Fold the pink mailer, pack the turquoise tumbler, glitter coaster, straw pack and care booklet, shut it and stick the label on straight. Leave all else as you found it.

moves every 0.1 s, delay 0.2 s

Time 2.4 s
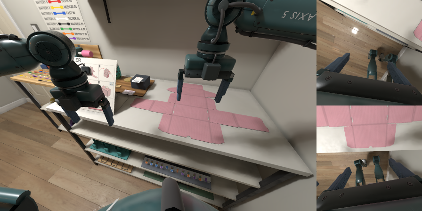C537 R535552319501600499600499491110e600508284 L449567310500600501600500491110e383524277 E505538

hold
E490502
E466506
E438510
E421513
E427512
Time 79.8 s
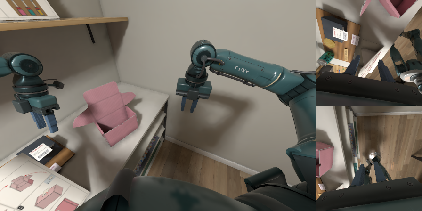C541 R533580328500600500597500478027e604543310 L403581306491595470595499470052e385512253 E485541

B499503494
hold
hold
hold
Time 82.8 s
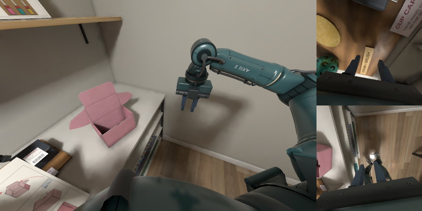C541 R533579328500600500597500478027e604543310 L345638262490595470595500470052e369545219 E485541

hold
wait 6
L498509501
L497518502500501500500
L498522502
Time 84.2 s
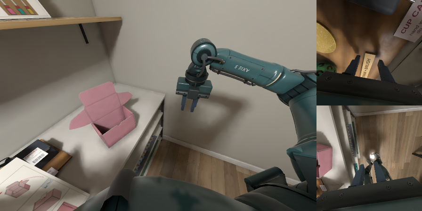C541 R533579328500600500597500478027e604543310 L344646263490595470595500469052e369547224 E485541

hold
L500503500
L500503500500500500460
L500503500500500500460
L500503500500501499460
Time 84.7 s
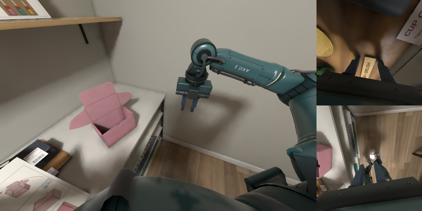C541 R533579328500600500597500478027e604543310 L344649263490595470595500469052e369549226 E485541

L500503500500501499463
hold
hold
L501502499
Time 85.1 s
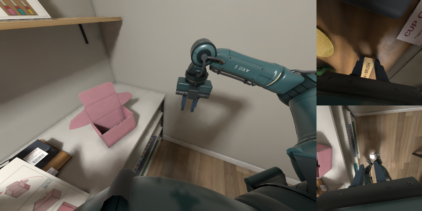C541 R533579328500600500597500478027e604543310 L343649263490595471595500468030e369549226 E485541

L501498499
L501492499
L500481500
L500475500
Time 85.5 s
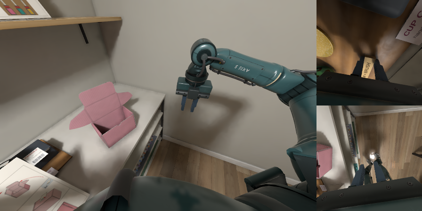C541 R533579328500600500597500478027e604543310 L344648263490595470595500468029e370548225 E485541

L500482500
hold
hold
hold
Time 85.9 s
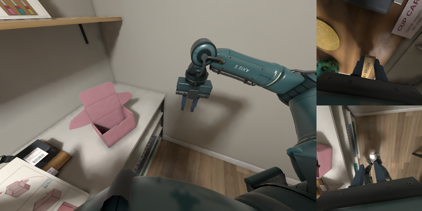C541 R533579328500600500597500478027e604543310 L344641263490595471595500468029e369546221 E485541

L507485516503502499500
L513469531506505498500
L517461539507507497500
L520463538507507496500
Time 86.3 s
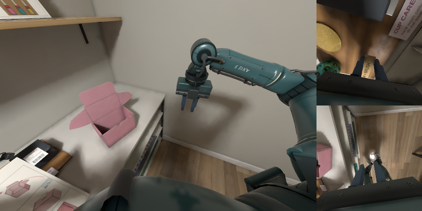C541 R533579328500600500597500478027e604543310 L345639265491596472594500467029e369545221 E485541

L524465538507507496500
L527467536506507496500
L532469535506507496500
L535471533507507496500e501491511
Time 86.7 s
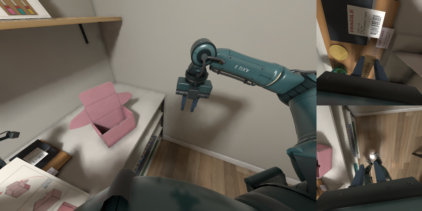C541 R533579328500600500597500478027e604543310 L355621283493599485590499456029e369542221 E485541

L537473532507507496500e501491511
L539474532507507496500e502491513
L540476530505505497500e503492517
L540475530504504498500e505489523
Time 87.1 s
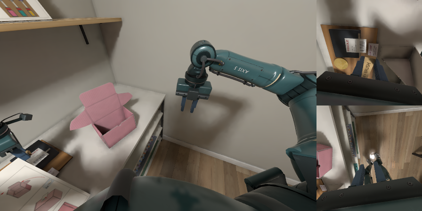C541 R533580328500600500597500478027e604543310 L370610297498600495585499447029e369540226 E485541

L541476528
L543479526
L546483524
L549486522
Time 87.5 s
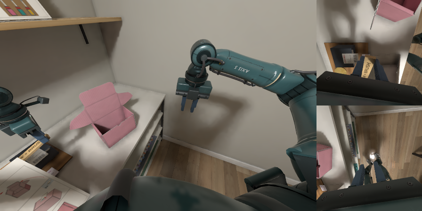C541 R533579328500600500597500478027e604543310 L387599309500600500582500443029e371535235 E485541

L550489520
L551492518e516489531
L551494519
L550497522
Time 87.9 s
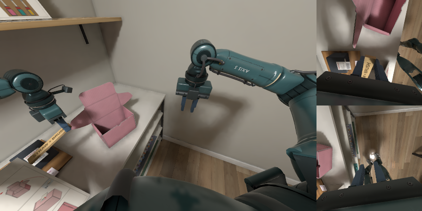C541 R533579328500600500597500478027e604543310 L407594318500600499582500443029e377532249 E485541

L547501527
L543505532
L537509538e535503538
L533512542501500500500
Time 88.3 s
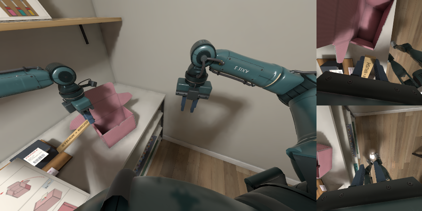C541 R533580328500600500597500478027e604543310 L428593329500600499582500443029e386530265 E485541

L529515545
L526517546
L523517546
L522517544
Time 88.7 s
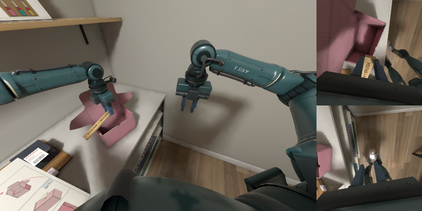C541 R533580328500600500597500478027e604543310 L442598347500600499582499443029e403533281 E485541

L515524529
L505533511
L498538501e504517500
L498538499
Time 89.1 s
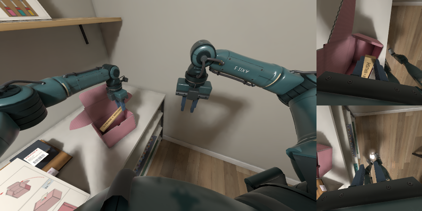C541 R533580328500600500597500478027e604543310 L449608361500600499582499443029e423542291 E485541

L500538499
L501539499
L501538498
L501537497
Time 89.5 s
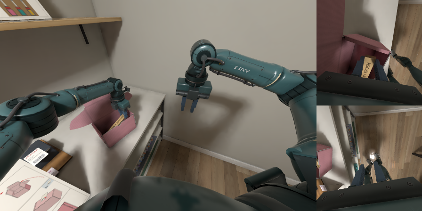C541 R533579328500600500597500478027e604543310 L449624361500600499582500443029e426550292 E485541

L502531498
L501523499
L500512500
L500504499501500500510
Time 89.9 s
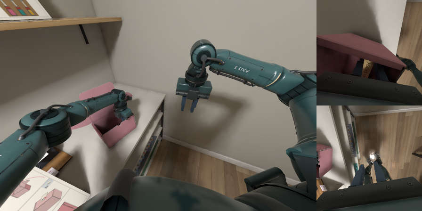C541 R533579328500600500597500478027e604543310 L450638360500600499582500443029e431559291 E485541

L500501500501500500508
hold
hold
hold
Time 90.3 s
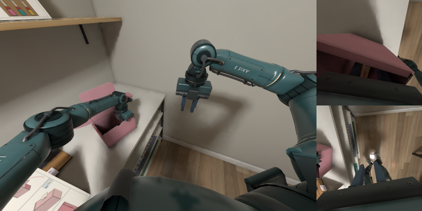C541 R533579328500600500597500478027e604543310 L450640360499600500582501443037e432561291 E485541

hold
L499485501
L498470503e489479501
L497462504e489475502
L498463502500499500500e489477501
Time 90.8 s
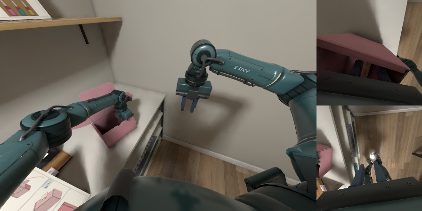C541 R533580328500600500597500478027e604543310 L449636360499600500582501443037e431560291 E485541

L497458498501492500500e480474498
L494455491502485501500e472469495
Re501501500 L487463477502482501500e459468486
L482476463502481501500e452472479
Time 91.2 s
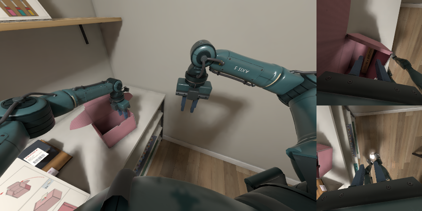C541 R533580328500600500597500478027e604543310 L448619360499600502586502449037e424549291 E485541

L477487455502481501500
L475493452502481501500
L470495455502481501500
L465494459502481502540
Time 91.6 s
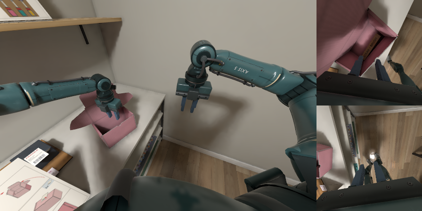C541 R533580328500600500597500478027e604543310 L441610345496600505597505474037e406537283 E485541

L459493464502481502540e466490464
L455493468502481501540e470490463
L453493472502480501540
L452492474502481502540
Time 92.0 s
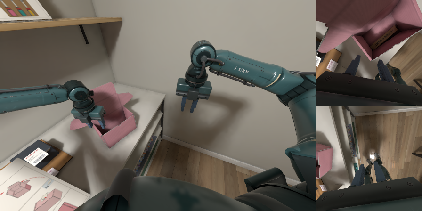C541 R533580328500600500597500478027e604543310 L425607328492599508600508502055e389533268 E485541

L451492476502481502540
L450492477502481502532
L450493477502481502500e484501461
L450494477503481502500e487501462
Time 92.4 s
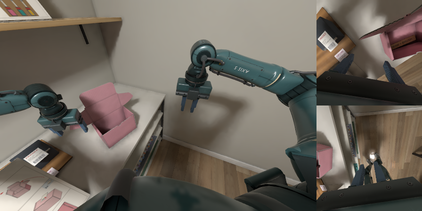C541 R533580328500600500597500478027e604543310 L405603317488599509595509530091e377531251 E485541

L449496478503481502500
L448500480502481502500
L448504483502481502500
L447507485503481502500
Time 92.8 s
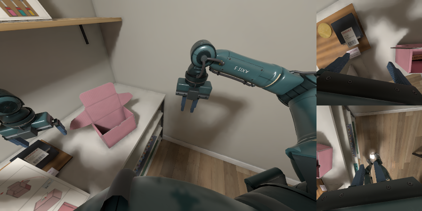C541 R533580328500600500597500478027e604543310 L384601308483598509582509556110e371532234 E485541

L447509486503481502500
L447511488503481502500e499503489
L448512488503481502500
L448511488503481502500
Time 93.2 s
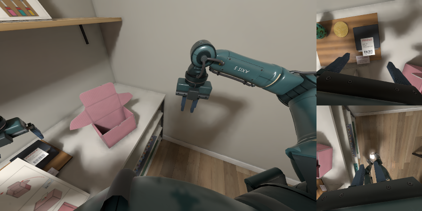C541 R533580328500600500597500478027e604543310 L361604301479597508564508577110e370536224 E485541

L448512488503481502500
L448514487503481502500
L451518486503481502500
L454524485503481502500
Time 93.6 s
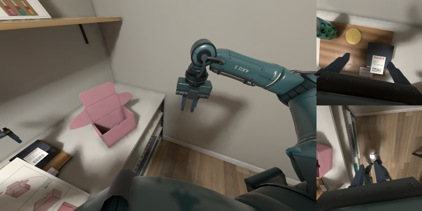C541 R533579328500600500597500478027e604543310 L339609296475597505539505592110e369538222 E485541

L461531484503481502500e501507512
L467538482503482502500e501509515
L475543481502486502500
L481546481501490502500
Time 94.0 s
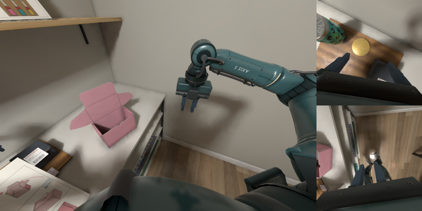C541 R533580328500600500597500478027e604543310 L321621289472596502512502599110e369541226 E485541

L487540485501495501500
L491529489
L494515494
L498505498500500500500
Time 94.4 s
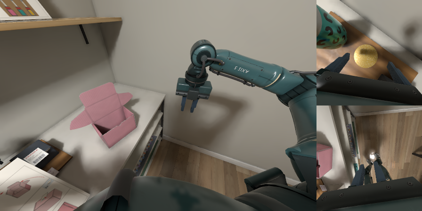C541 R533580328500600500597500478027e604543310 L313638282471596500499500600110e370548231 E485541

hold
hold
hold
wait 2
L500513499
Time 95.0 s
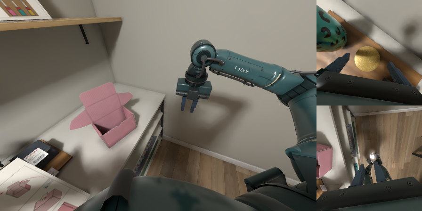C541 R533580328500600500597500478027e604543310 L312640281471596500499500600110e371550232 E485541

L500525498
L500526499
L500518500
L501509500
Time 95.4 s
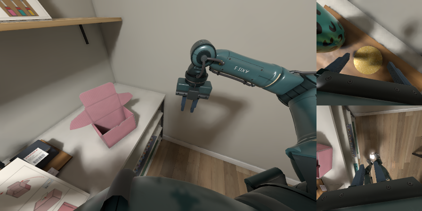C541 R533580328500600500597500478027e604543310 L312647280471596499499501600110e372553234 E485541

hold
L500503500500500500460
L500503500499500500460
L500503500499500500460
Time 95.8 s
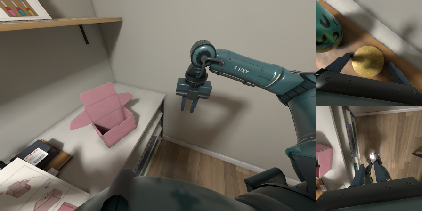C541 R533580328500600500597500478027e604543310 L312650280470596500499499600109e372556236 E485541

L500503499499500500467
hold
hold
L500500497
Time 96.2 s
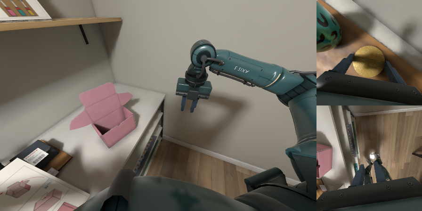C541 R533580328500600500597500478027e604543310 L312650281470595500499499600089e372556236 E485541

L500495497
L499487499
L500476501
L500477501
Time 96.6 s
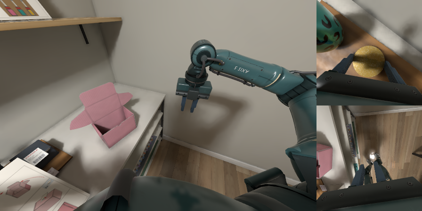C541 R533580328500600500597500478027e604543310 L312648280470596499499500600088e372555235 E485541

L500488500
hold
hold
hold
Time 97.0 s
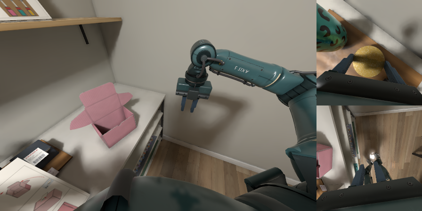C541 R533580328500600500597500478027e604543310 L312641280470596500499500600088e371551232 E485541

L511480504
L522460508
L528451511
L529454511
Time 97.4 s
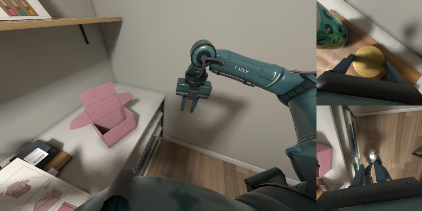C541 R533580328500600500597500478027e604543310 L315636281470595500499500600088e371549230 E485541

L534459514
L539464516500501499500
L545471517499506497500
L549478518498511495500
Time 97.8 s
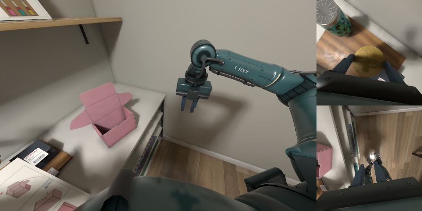C541 R533580328500600500597500478027e604543310 L329618287470595500499500600088e369542220 E485541

L551483519497515494500
L552486519497516493500e501493511
L553487520497517493500e501492513
L554487519498517493500e502491517
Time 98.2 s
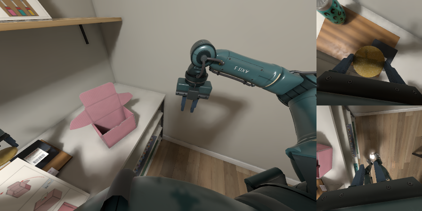C541 R533580328500600500597500478027e604543310 L349609294477597502516502599088e369540220 E485541

L553489518497517492500
L553490517497517492500
L554493515497517493500
L555496513498517493500
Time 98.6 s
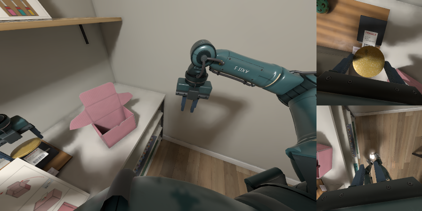C541 R533580328500600500597500478027e604543310 L369604301486599503538503593088e370537227 E485541

L556499512498517493500
L555502512498515493500e508496528
L552505518498510496500e512495536
L548506525e516496541
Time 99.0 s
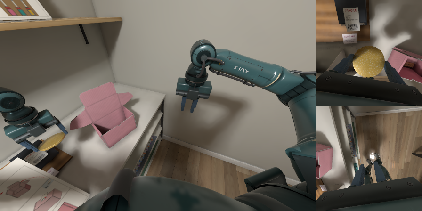C541 R533579328500600500597500478027e604543310 L395602308497600501562501578088e372536236 E485541

L543508533
L538509539
L534509543
L531509544
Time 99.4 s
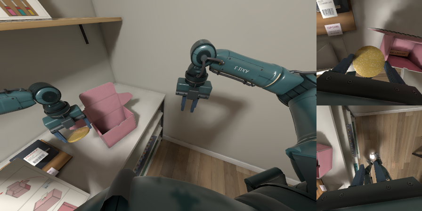C541 R533579328500600500597500478027e604543310 L414605320500600499567501574088e378534253 E485541

L531509545e535507540
L530509545e539507538
L530509546e543509535
L528510543
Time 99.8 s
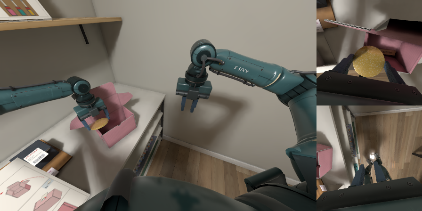C541 R533579328500600500597500478027e604543310 L428609338500600499567501574088e392537272 E485541

L516520527501500500500
L503532510
L495538500
L495537499
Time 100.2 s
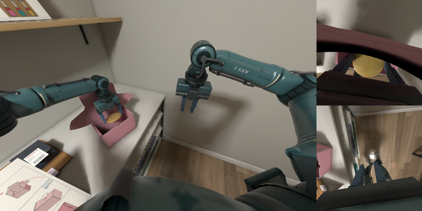C541 R533580328500600500597500478027e604543310 L437617352500600499567501575088e409543285 E485541

L496537499
L496537499e507518501
L497538499
L497536500
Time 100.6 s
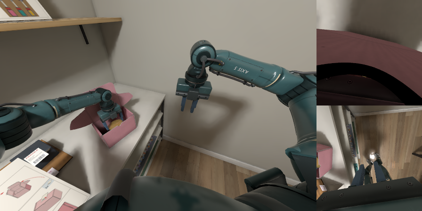C541 R533580328500600500597500478027e604543310 L436633352500600499567500575088e411553286 E485541

L498530500
L499521500
L500510500
L500503500501500500511
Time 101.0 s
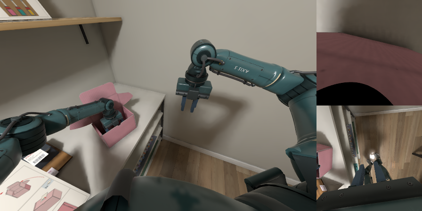C541 R533579328500600500597500478027e604543310 L435646352500600499567500575088e416561286 E485541

hold
hold
L499500500
hold
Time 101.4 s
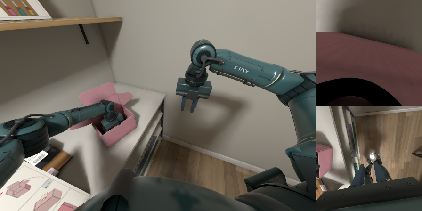C541 R533579328500600500597500478027e604543310 L435648352500600500567500574099e416563286 E485541

hold
hold
hold
hold
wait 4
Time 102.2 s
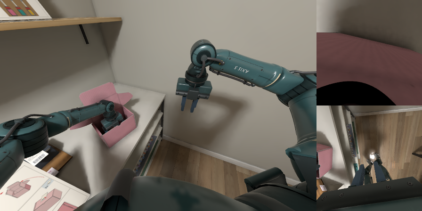C541 R533579328500600500597500478027e604543310 L434648352500600500567500575099e416563286 E485541

hold
hold
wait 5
L502477500
L503454501e484470499
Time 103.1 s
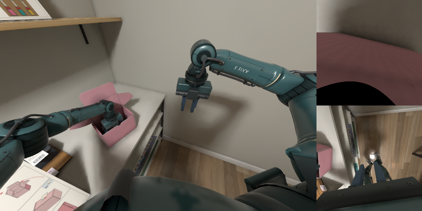C541 R533579328500600500597500478027e604543310 L434648352500600500567500575099e416563286 E485541

L503443502e485464500
L503445499499500500500e488467499
L501446495499499500500e485469495
L495450489499498500500e480471491
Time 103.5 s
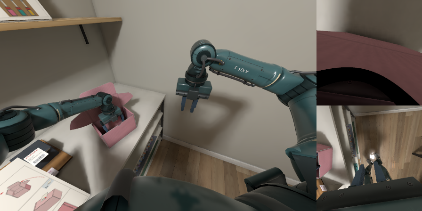C541 R533580328500600500597500478027e604543310 L435633352500600501567500575099e411553286 E485541

L485461477499497499500e471474482
L476473465499495498500
L470484458499494498500
L468490457499494499508
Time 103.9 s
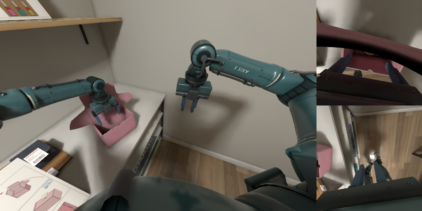C541 R533580328500600500597500478027e604543310 L433613347500600500565500576099e402541281 E485541

L466493458498494499500
L465495459498494499500
L461495461498494498500e472496457
L460495463499494498500e476497457
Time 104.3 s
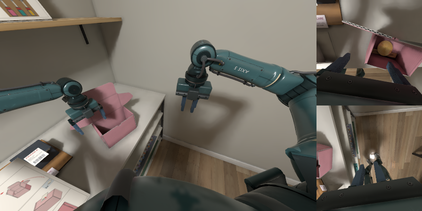C541 R533580328500600500597500478027e604543310 L420607330502600499558499581107e386537265 E485541

L458496466499495499500e479501456
L456498469498495499500e484501460
L454503474498494499500
L452510480499494499500
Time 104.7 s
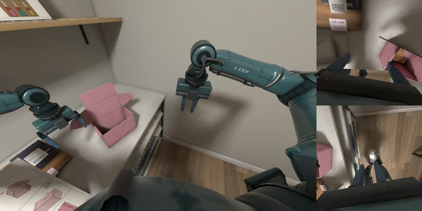C541 R533580328500600500597500478027e604543310 L404605314504600499551499586107e375536246 E485541

L454520489499494499500
L457529497499494499500
L462536501499495499500
L468541499499496500500
